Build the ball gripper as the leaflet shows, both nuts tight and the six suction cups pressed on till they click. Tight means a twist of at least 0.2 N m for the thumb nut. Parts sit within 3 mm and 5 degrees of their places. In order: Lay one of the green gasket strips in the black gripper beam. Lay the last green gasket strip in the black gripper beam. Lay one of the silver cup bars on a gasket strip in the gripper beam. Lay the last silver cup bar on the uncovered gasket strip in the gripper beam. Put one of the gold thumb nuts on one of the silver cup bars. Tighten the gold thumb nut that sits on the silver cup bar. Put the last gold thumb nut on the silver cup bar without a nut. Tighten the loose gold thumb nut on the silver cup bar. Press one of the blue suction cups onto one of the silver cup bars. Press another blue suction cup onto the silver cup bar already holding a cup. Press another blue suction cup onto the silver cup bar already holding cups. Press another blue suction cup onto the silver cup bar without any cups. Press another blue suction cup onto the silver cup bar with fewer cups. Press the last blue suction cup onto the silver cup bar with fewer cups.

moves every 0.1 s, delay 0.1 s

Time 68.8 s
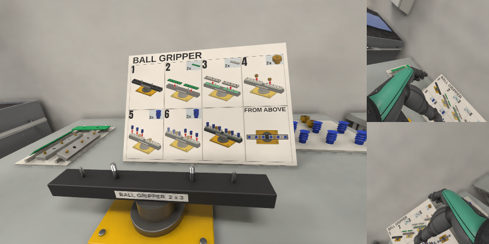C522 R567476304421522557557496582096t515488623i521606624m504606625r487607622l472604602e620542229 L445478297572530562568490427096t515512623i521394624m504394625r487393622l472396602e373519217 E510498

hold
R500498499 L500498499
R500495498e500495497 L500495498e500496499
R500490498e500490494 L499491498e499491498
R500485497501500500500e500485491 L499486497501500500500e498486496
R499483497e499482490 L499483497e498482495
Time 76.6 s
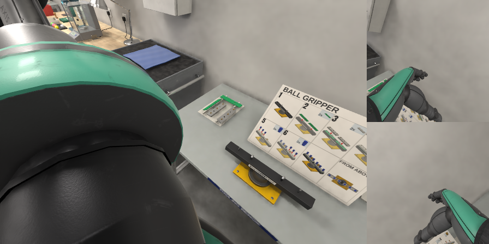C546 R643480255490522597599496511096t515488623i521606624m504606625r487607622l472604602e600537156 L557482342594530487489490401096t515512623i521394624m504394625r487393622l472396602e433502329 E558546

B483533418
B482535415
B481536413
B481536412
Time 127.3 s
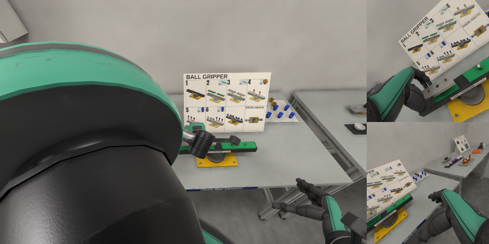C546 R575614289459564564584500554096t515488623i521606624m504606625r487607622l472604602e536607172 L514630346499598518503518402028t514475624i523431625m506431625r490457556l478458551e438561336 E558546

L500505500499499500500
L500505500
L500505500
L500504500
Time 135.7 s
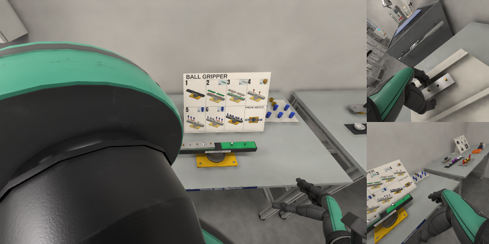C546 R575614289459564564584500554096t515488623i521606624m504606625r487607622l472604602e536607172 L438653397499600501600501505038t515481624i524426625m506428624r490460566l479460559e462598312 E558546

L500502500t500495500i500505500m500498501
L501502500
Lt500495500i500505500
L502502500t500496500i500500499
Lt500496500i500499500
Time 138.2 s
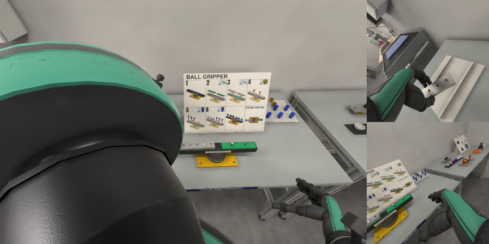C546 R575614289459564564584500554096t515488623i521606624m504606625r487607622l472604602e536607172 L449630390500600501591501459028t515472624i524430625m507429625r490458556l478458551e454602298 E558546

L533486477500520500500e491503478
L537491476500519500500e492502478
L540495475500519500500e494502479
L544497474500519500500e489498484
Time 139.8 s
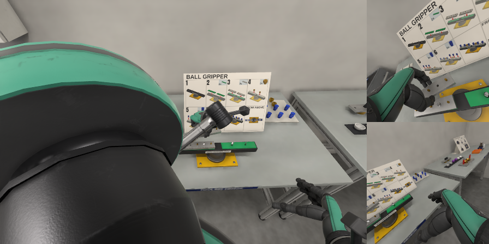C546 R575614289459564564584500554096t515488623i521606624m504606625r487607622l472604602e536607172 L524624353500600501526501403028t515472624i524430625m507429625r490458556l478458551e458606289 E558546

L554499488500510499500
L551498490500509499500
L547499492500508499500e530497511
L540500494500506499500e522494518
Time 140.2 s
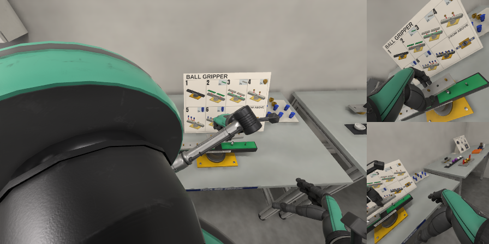C546 R575614289459564564584500554096t515488623i521606624m504606625r487607622l472604602e536607172 L545624349500600501513501401028t515472624i524430625m507429625r490458556l478458551e472606293 E558546

L533502495500505500500e517494518
L525504497500504500500e514496511
L518506498
L510504499500501499500
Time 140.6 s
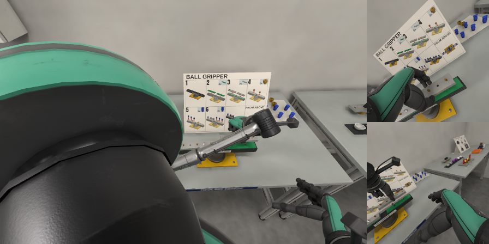C546 R575614289459564564584500554096t515488623i521606624m504606625r487607622l472604602e536607172 L557626347500600501506501400028t515472624i524430625m507429625r490458556l478458551e480604299 E558546

hold
hold
hold
hold
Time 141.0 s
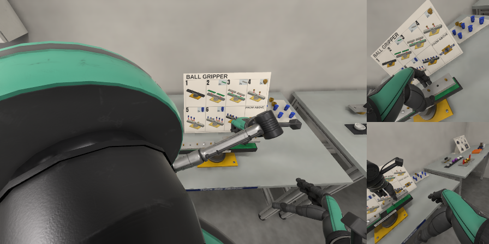C546 R575614289459564564584500554096t515488623i521606624m504606625r487607622l472604602e536607172 L559627347501600501506501400028t515472624i524430625m507429625r490458556l478458551e482604299 E558546

hold
L500502500
L500504501501500501500
L500505501501499501500
L500504501
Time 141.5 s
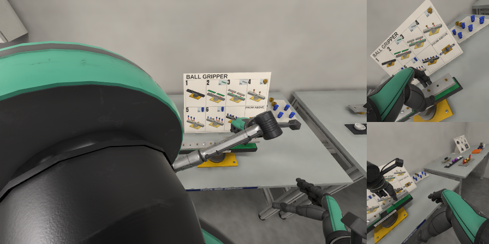C546 R575614289459564564584500554096t515488623i521606624m504606625r487607622l472604602e536607172 L559628347500600501506501400028t515472624i524430625m507429625r490458556l478458551e482604299 E558546

L500505501
L499505500
L500505500
L500505500
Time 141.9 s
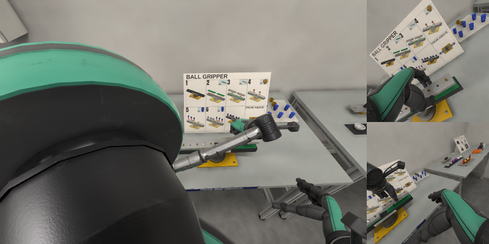C546 R575614289459564564584500554096t515488623i521606624m504606625r487607622l472604602e536607172 L559630348500600502507502400028t515472624i524430625m507429625r490458556l478458551e481604299 E558546

L500505500
L499506499
L499506500
L499506500
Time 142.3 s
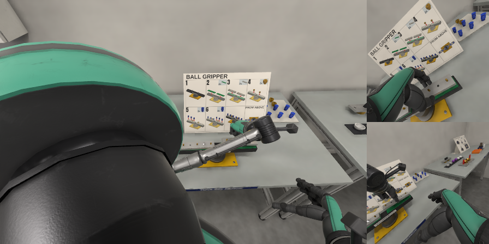C546 R575614289459564564584500554096t515488623i521606624m504606625r487607622l472604602e536607172 L559632348500600502507502400028t515472624i524430625m507429625r490458556l478458551e481605298 E558546

L500505500
L500505499
L500504500501500500500
L500504500
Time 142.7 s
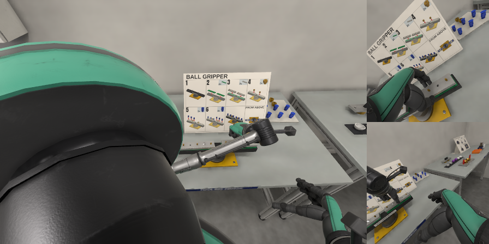C546 R575614289459564564584500554096t515488623i521606624m504606625r487607622l472604602e536607172 L559634348500600502507502400028t515472624i524430625m507429625r490458556l478458551e481605298 E558546

L500503500
hold
hold
hold
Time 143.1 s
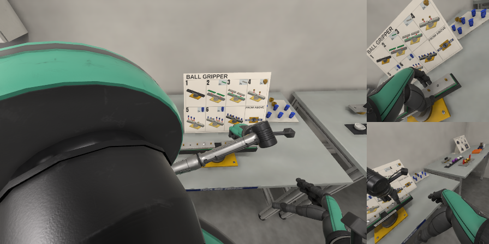C546 R575614289459564564584500554096t515488623i521606624m504606625r487607622l472604602e536607172 L559636348500600503507503400028t515473624i524429625m507429625r490458556l478458551e480605297 E558546

Lt500496499i499503499m500503499
Lt500501500i500501500m500501500
Li500499500m500499500
Lt500501500i500498500m500498500
Lt500502500i500497500m500497500
Lt500503500i500497500m500497500
Lt500503500m500498500
L500498500t500505500m500501500r500500503l500500503
L499490500m500501500r500501504l501502505
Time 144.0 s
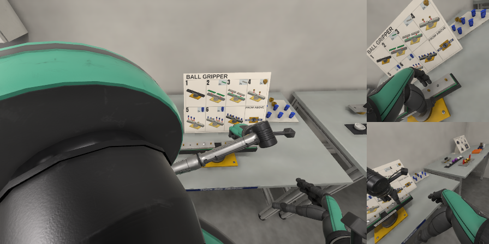C546 R575614289459564564584500554096t515488623i521606624m504606625r487607622l472604602e536607172 L559636348500600503507503400036t515476624i524426625m507425625r490458556l478458551e480605297 E558546

L499481500r500502507l500501503
L499472499r500501505l501502504
L499468497r500501505l500501504
L496468493t500501500r500500502l501501503
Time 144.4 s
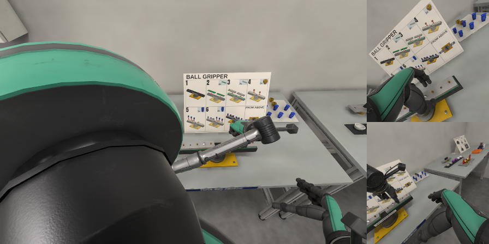C546 R575614289459564564584500554096t515488623i521606624m504606625r487607622l472604602e536607172 L559629348500600503506503400039t515480624i524425625m507426625r490460563l478460556e481605298 E558546

L494471489r500500502l500500502e502498505
L494475488
L495480490
L497489494
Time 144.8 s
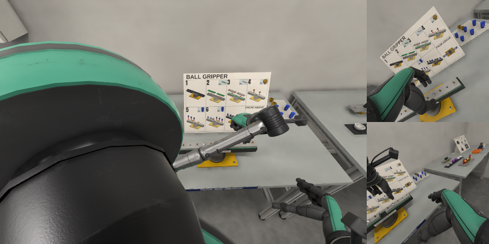C546 R575614289459564564584500554096t515488623i521606624m504606625r487607622l472604602e536607172 L557618344500600503507503400040t515481624i524425625m507426625r490460566l479461559e482604300 E558546

L499496497
hold
hold
hold
E493500
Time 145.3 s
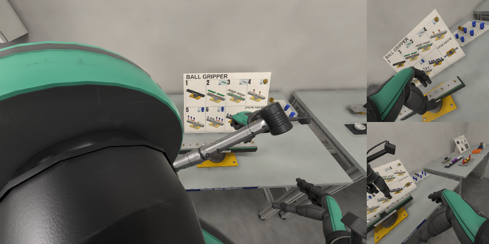C546 R575614289459564564584500554096t515488623i521606624m504606625r487607622l472604602e536607172 L556615342500600503506503400040t515481624i524425625m507426625r490460566l478461559e483604300 E558546

E475500
E448499
E416498
E385497
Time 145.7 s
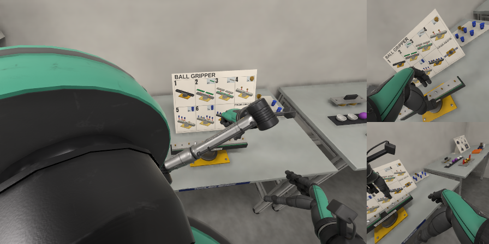C546 R568614297452564559577500563096t515488623i521606624m504606625r487607622l472604602e542607176 L543615348499600503518503402040t515481624i524425625m507426625r490460566l478461559e475604297 E552546

E359496
E340495
E328495
E324495
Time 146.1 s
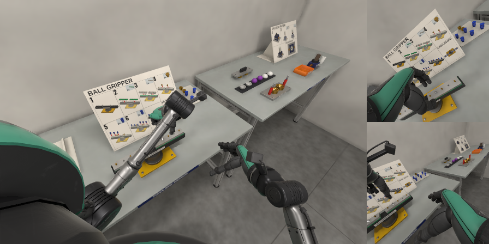C545 R521615322427564524532500595096t515488623i521606624m504606625r487607622l472604602e564608207 L473615352498600502567503426040t515481624i524425625m507426625r490460566l478461559e442604273 E519545

E328495
E340495
E359495
E384496
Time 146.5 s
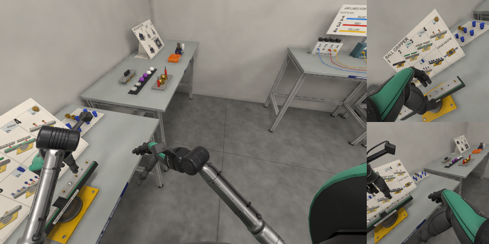C544 R456615314429564472463500593096t515488623i521606624m504606625r487607622l472604602e563608253 L400616306497600500599503487040t515481624i524425625m507426625r490460566l478461559e427605225 E479544

E415497
E449499
hold
hold
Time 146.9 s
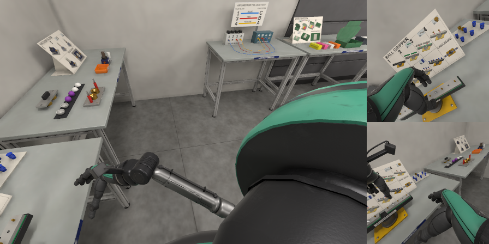C543 R429615293443564449433500575096t515488623i521606624m504606625r487607622l472604602e551608273 L379616266497600499598503522040t515481624i524425625m507426625r490460566l478461559e433605200 E459543

hold
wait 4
B500499503
B500496507
L500499500 B500493513
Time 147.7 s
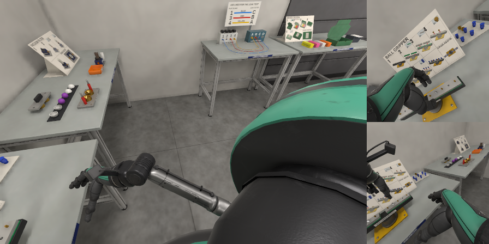C543 R428615292444564448432500573096t515488623i521606624m504606625r487607622l472604602e550608274 L379616264498600499597503524040t515481624i524425625m507426625r490460566l478461559e433605199 E458543

B501489519
B501486525
B501483530
B501481535
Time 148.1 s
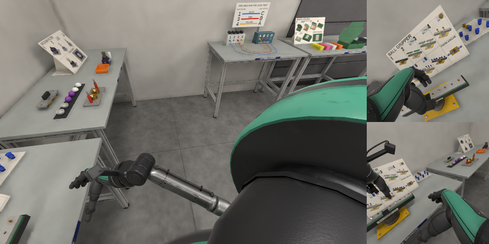C543 R428615292444564448432500573096t515488623i521606624m504606625r487607622l472604602e550608274 L378616264498600499597503524040t515481624i524425625m507426625r490460566l478461559e433605200 E458543

B502478541
B503475546
B503472551
B503469556
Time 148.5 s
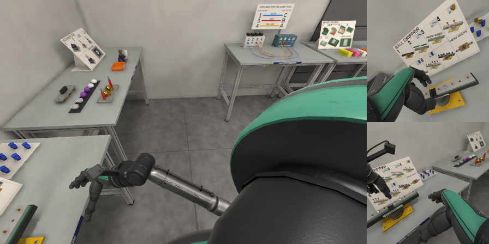C543 R428615292444564448432500573096t515488623i521606624m504606625r487607622l472604602e550608274 L378616264498600499597503524040t515481624i524425625m507426625r490460566l478461559e433605200 E458543

B503467560
B504465565
B504462569
B504460573
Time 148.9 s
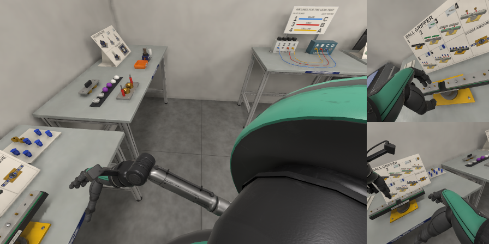C543 R428615292444564448432500573096t515488623i521606624m504606625r487607622l472604602e550608276 L378616264497600499597503524040t515481624i524425625m507426625r490460566l478461559e435605199 E458543

B505458576
B505457579
B506455582
B506454585
